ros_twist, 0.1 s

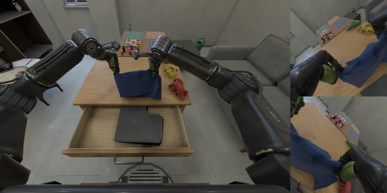R 596 -45 956, 2 -7 -100, 99 14 1, 3, tips 16 28 124, 21 47 125, 3 45 125, -12 46 122, -28 87 110. L 583 157 979, -3 -13 -99, -99 14 1, 0, tips 10 -42 121, 22 -49 125, 4 -61 123, -12 -56 120, -28 -86 110. Base. Head 0 50. Camera 99 1 1337, 64 0 -77, 0 -100 0

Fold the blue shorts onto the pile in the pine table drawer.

right_twist: {linear: {x: 0.008, y: -0.001, z: -0.005}, angular: {x: 0.00, y: 0.00, z: 0.00}}
right_gripper: {position: 0.000}
right_thumb: {thumb_x: 0.000, thumb_y: 0.000, thumb_z: 0.000}
right_index: {index_x: 0.000, index_y: 0.000, index_z: 0.000}
right_middle: {middle_x: 0.000, middle_y: 0.000, middle_z: 0.000}
right_ring: {ring_x: 0.000, ring_y: 0.000, ring_z: 0.000}
right_little: {little_x: 0.000, little_y: 0.000, little_z: 0.000}
left_twist: {linear: {x: 0.008, y: -0.001, z: -0.004}, angular: {x: 0.00, y: 0.00, z: 0.00}}
left_gripper: {position: 0.000}
left_thumb: {thumb_x: 0.000, thumb_y: 0.000, thumb_z: 0.000}
left_index: {index_x: 0.000, index_y: 0.000, index_z: 0.000}
left_middle: {middle_x: 0.000, middle_y: 0.000, middle_z: 0.000}
left_ring: {ring_x: 0.000, ring_y: 0.000, ring_z: 0.000}
left_little: {little_x: 0.000, little_y: 0.000, little_z: 0.000}
cmd_vel: {linear: {x: 0.000, y: 0.000}, angular: {z: 0.00}}
head: {pan: 0.00, tilt: 0.00}
